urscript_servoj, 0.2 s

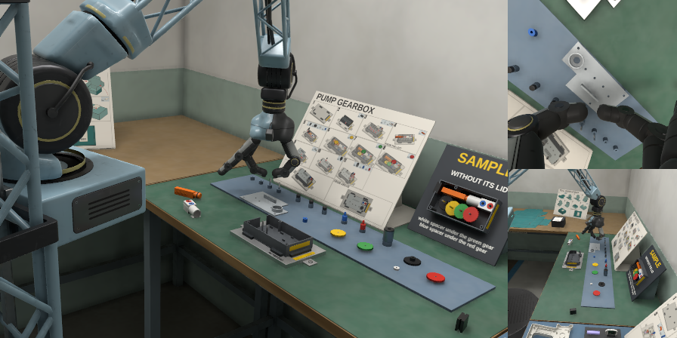R joints 19 48 27 99 -32 41 -90, 751 4 81, 0 0 -100, -43 90 0, 12, tips 0 -18 157, 30 123 159, 0 17 160, -30 121 160. Torso joints 538. Camera -465 -759 579, 79 53 -32, 57 -82 5
servoj([0.3337, 0.8404, 0.4749, 1.7246, -0.5546, 0.7136, -1.5780])
rq_move(235)
set_thumb([0.000, -0.018, 0.157])
set_index([0.030, 0.123, 0.159])
set_middle([0.000, 0.017, 0.160])
set_ring([-0.030, 0.121, 0.160])
set_torso([0.538])

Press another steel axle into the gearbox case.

servoj([0.2825, 0.9029, 0.4813, 1.6013, -0.5563, 0.7679, -1.5914])
rq_move(236)
set_thumb([0.000, -0.019, 0.158])
set_index([0.030, 0.125, 0.157])
set_ring([-0.030, 0.126, 0.156])
